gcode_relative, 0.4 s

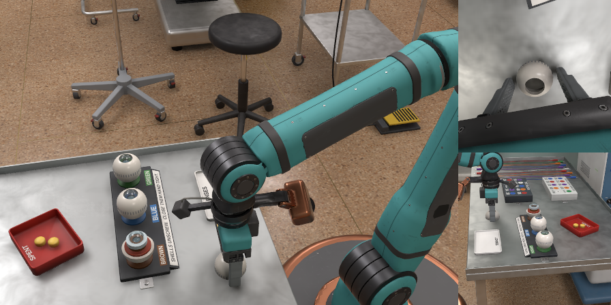R 433 -66 875, 0 0 -100, -40 -92 0, 71. Camera 807 457 1655, -45 -64 -63, -82 57 1

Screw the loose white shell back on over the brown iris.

G91 G1 X0.0 Y0.5 Z-0.2 A0.0 B0.0 C0.0 S48.2
